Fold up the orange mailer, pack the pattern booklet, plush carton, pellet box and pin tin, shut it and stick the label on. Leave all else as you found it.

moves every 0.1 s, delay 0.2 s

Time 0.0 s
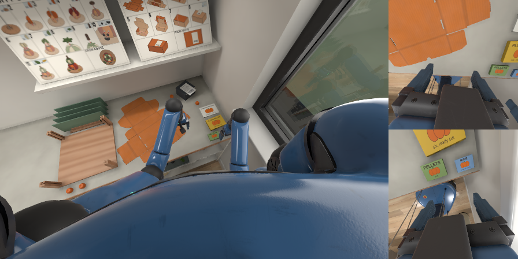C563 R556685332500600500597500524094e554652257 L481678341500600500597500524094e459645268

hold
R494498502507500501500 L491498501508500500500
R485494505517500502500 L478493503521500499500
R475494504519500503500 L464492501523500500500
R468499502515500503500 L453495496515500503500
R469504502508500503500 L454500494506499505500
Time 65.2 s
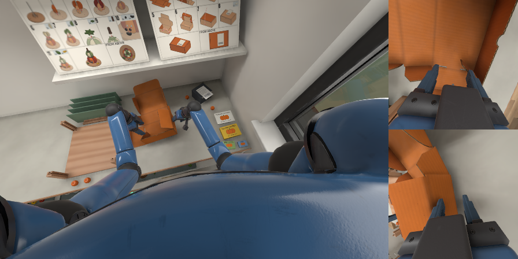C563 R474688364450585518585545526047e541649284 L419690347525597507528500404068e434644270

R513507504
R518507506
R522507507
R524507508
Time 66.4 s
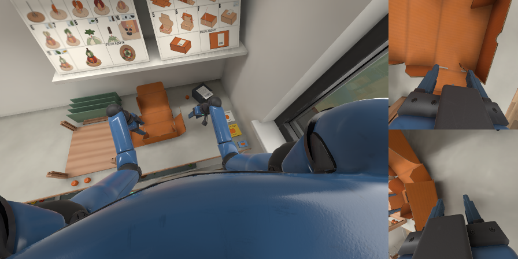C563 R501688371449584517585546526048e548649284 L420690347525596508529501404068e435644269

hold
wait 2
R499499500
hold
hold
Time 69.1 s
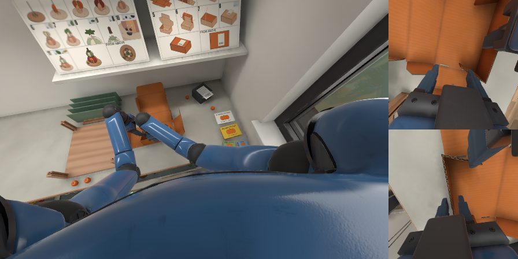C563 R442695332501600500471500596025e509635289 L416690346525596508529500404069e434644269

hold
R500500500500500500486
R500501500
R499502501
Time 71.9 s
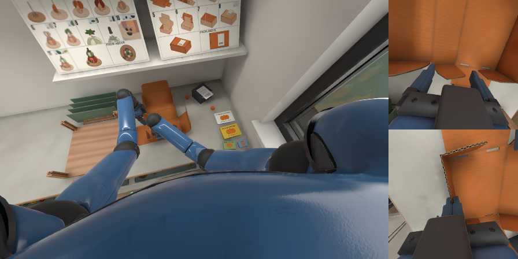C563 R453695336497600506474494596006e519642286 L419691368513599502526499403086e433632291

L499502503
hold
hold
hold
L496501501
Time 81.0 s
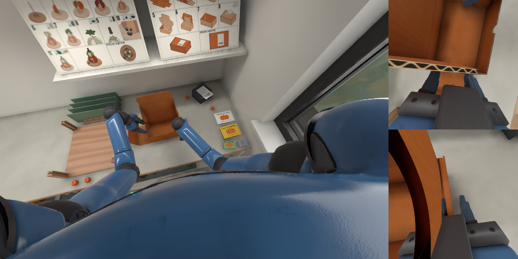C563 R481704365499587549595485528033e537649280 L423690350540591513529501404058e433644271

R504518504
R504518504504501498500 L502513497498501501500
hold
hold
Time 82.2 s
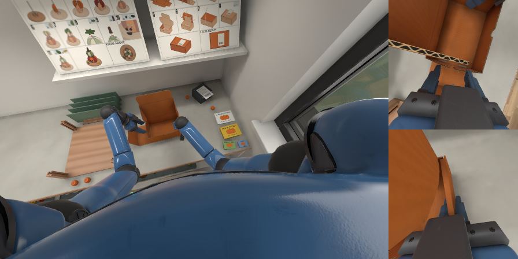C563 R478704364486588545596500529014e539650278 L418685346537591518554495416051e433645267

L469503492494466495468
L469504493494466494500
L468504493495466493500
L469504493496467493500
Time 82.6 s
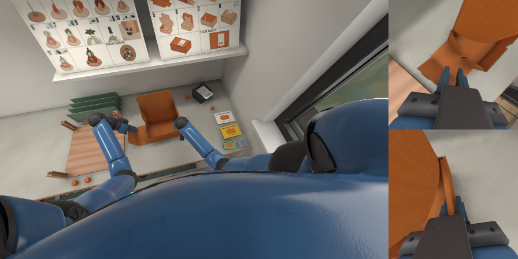C563 R478704364486588545596500529014e539650278 L404685342532590528588482455019e431646262

L469505493496467492500
L470506494496467490500
L474510496496467489500
L481516500497470490500
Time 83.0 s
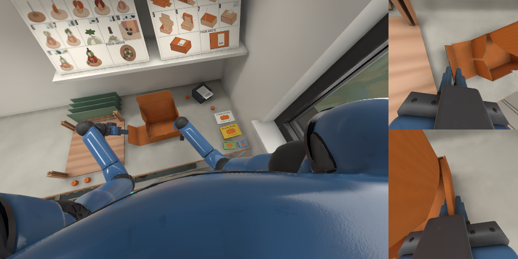C563 R478704364486588546596500529014e539650278 L391687338528588539594468505012e429647258

L498530504499482494500
L515542507
L522536507
L521523507
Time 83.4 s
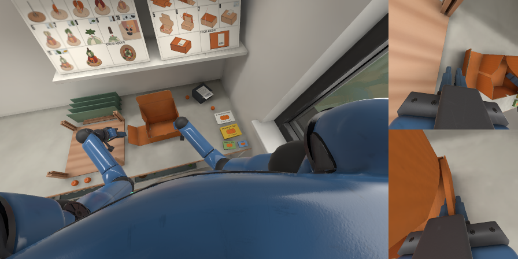C563 R478704364486588546596500529014e540650278 L392701340526586543588460526012e430648256

L520511507
L518503506
L511496505
L506491503
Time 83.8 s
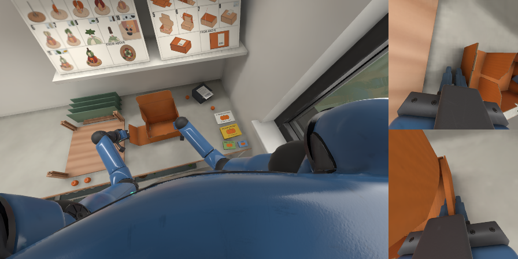C563 R478704364486588546596500529014e539650278 L400705342525586543588461526011e434649254

L506488503
L508486503
L510484504
L512483505499500499540
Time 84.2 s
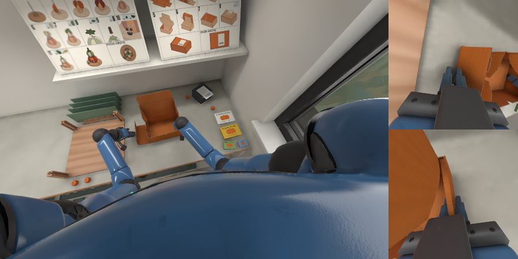C563 R478704364486588546596500529014e540650278 L402699343525587543588461526011e436649254

L515483505499500499540
L515484505500500500540
L513489505500500500540
L510494505500501499536
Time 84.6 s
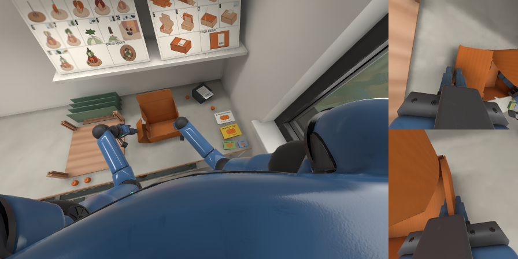C563 R478704364486588546596500529014e540650278 L408690344525587543588462527027e437650253

L509499504500501496500
L511503504499501493500
L514505505499502492500
L517506506499502493500
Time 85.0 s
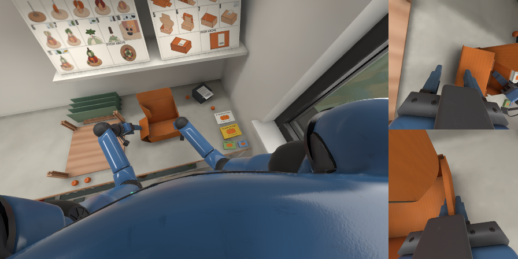C563 R479704364487588546596500528014e540650278 L411689345529586543587457526055e437649254

L519506507499500498500
L520505507500499503476
R500509502 L518502507502499507500
L517499506504498510500
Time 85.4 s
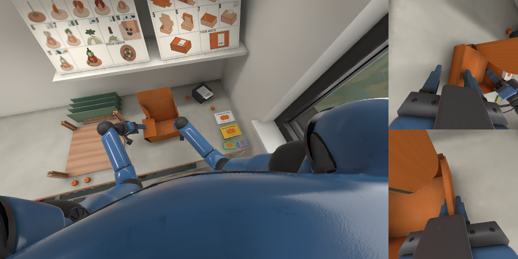C563 R478704364486588546596500528014e539650278 L419690347533584543585454526056e439650254

L516496506505496511500
L514496505505496512500
L509501504504497517500
L504506503503498520500
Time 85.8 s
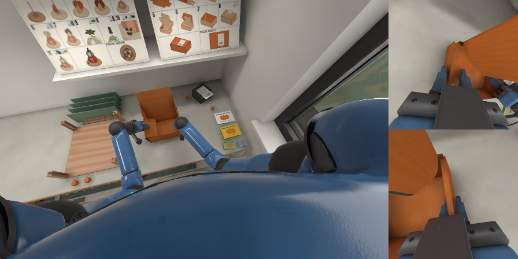C563 R478704364486588546596500528014e539650278 L427688350513585550591470528032e445651247

L501506502501499513500
hold
hold
hold
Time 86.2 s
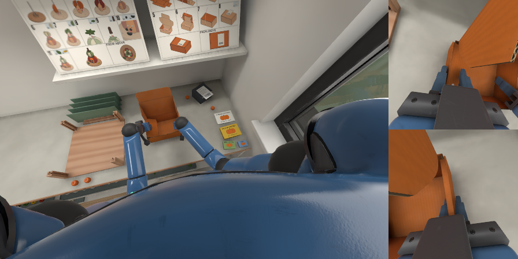C563 R478704364486588546596500528014e539650278 L427689350499585552594484529032e447652243

L500510502497500509500
L500517502495500516500
L499520501496501511500
L496520500498500504500
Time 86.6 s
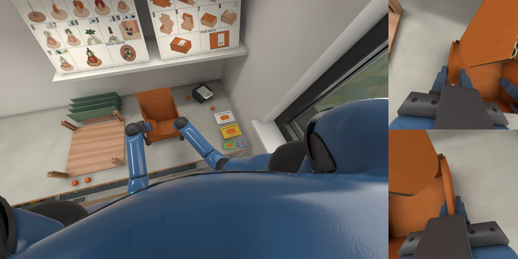C563 R478704364486588546596500528014e539650278 L427693350487586549596499529032e448652243

L493520500498500504500
L491518499498500507500
L491516499497500508500
L491513499497500507500
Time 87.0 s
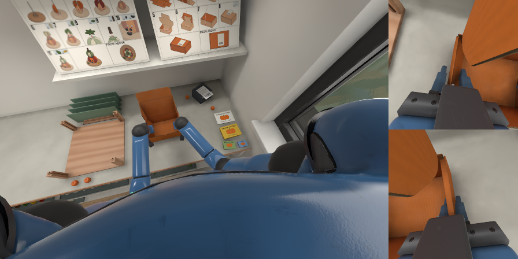C563 R478704364486588546596501528014e539650278 L425700349480586547596507528033e448652243

L490506499498500505500
L490502498498500503500
L491501498
L493503500499499502500
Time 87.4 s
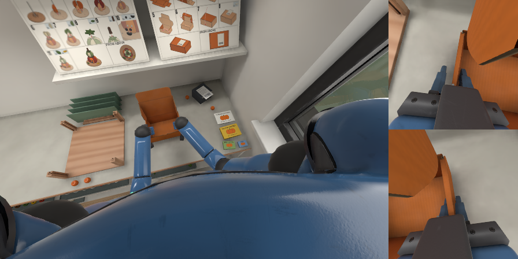C563 R478704364486588546596501529014e539650278 L423701348476586545595512528034e448652243

L494509501499499503500
L495516501499500503500
L495519500499500503500
L494522499498499503500
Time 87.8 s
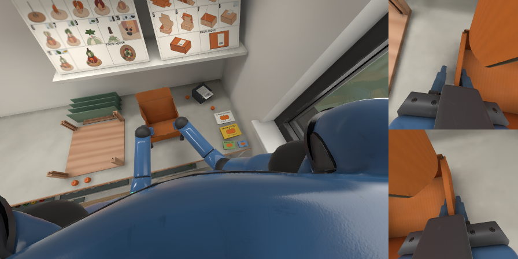C563 R477704365486588546596501529014e539649279 L422703349474585545595514528033e447652244

hold
L494518500
L494518500
hold
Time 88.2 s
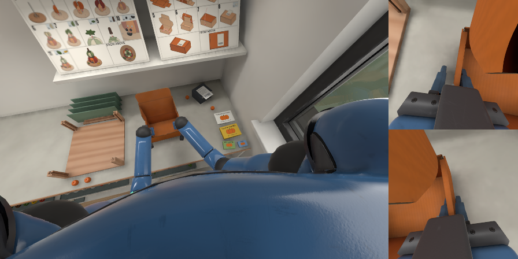C563 R477704365486588546596501529014e538649279 L422704349473586543595515528033e447652245

R501509502502500500520
R501506501 L500512502503499496500
R500502501502499500500 L507503505505498487500
R500500500 L508490505506498488500
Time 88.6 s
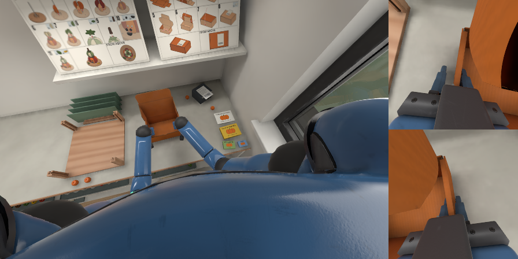C563 R478704364486588546596500529014e539649278 L423704348479587544595508529032e447652244

L504474504
R501491500 L502460499
R501476500 L502453496501501501468
R500461499 L506462495497506503500
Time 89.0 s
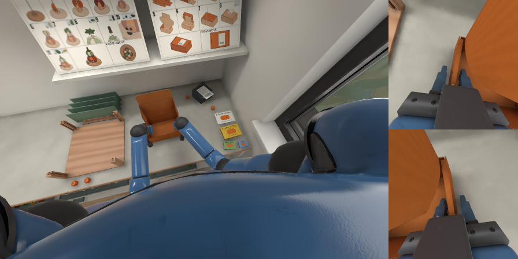C563 R479700363486587547596500529034e540650276 L426691348485587548595500530032e448652242

R501453496501500500516 L512480495494514506500
R512460498500496496500 L518493497492518508500
R527474503497490490500 L523498498492519508500
R543486508496487486500 L526500499492520508500
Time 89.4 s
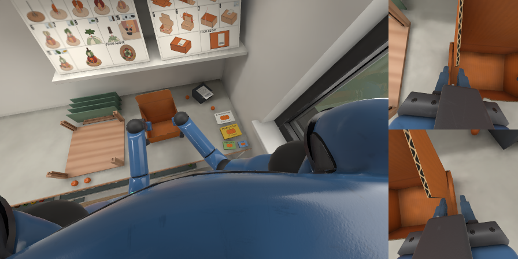C563 R483683362487588546594496534035e541650276 L432683346486589543599511509002e448651244

R554493511496486484500 L526500500492520507500
R559499512495484482500 L526500501492520507500
R559503513495483481500 L525500502492521506500
R559506514495483480500 L525500503493521506500
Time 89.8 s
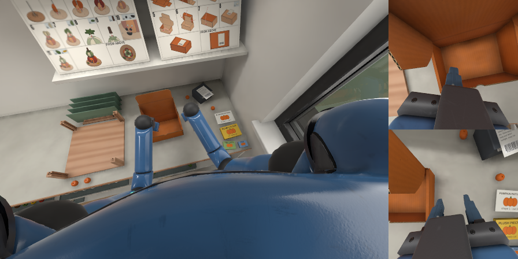C563 R503680367498592539583479552050e543650278 L442683346488592536596521480000e449651248

R559509515494483480500 L524500504493520505500
R559511515492482479500 L524500504493521505500
R559512516491481478500 L524499505493521505500
R558513516490480478500 L525499506494521504500
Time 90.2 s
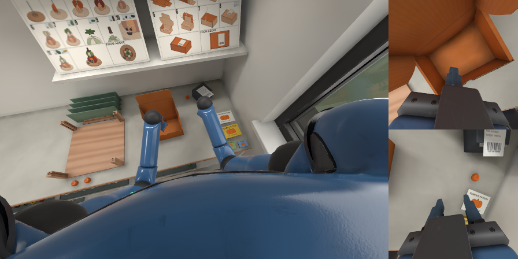C563 R532685374519593532552463577050e546649282 L454682348491595528579524444000e451650255

R558514516489480477500 L525499506494521504500
R558514516488480477500 L526499506494521504500
R557515516486480477500 L527499505494521503500
R555516514484481477500 L527500505495520503500
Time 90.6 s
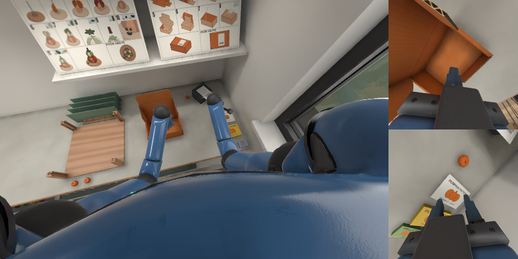C563 R557691381541588525514467594050e548648288 L466682351493597522556522420000e454648262

R551516512484481477500 L526500505495518502500
R540516510484483479500 L524500504496515501500
R528517506485486481500 L520500503498511501500
R515512503490490487500 L512500502499506501500
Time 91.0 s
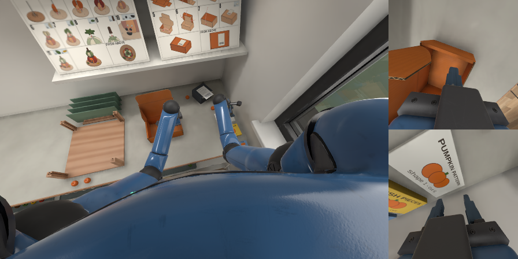C563 R575697386560578519484489598050e549645296 L476682353494598517534518408000e458645268

R505504501
hold
hold
hold
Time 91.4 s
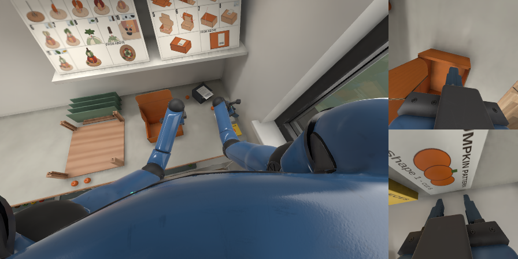C563 R579700387567572518475500597050e549644298 L479682354494598517529517406000e460644270

hold
hold
R501501500 L501499498
hold
R501499499
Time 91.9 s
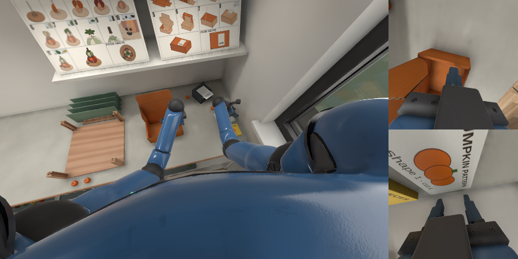C563 R580701387567572518475500597050e549644298 L479682353495598517529517406000e460644269

hold
R500500500
R500501500
R500507500
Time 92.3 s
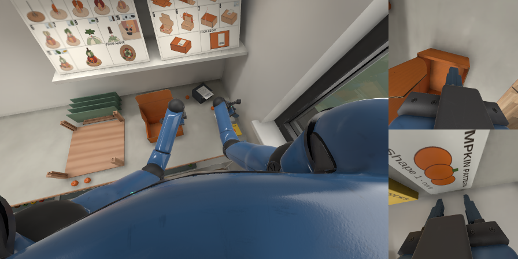C563 R580701387567572518475500597050e549644298 L479682353495598517529518406000e460644269

R499514500
R495512499
R491506498
R485503496
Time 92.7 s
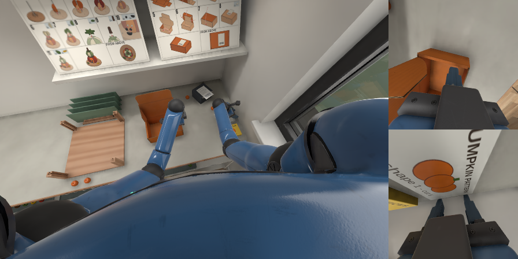C563 R579704387567572518475500597050e549644299 L479682353495598517529518406000e460644269

R479503494
R469503491
R460503489
R456504488
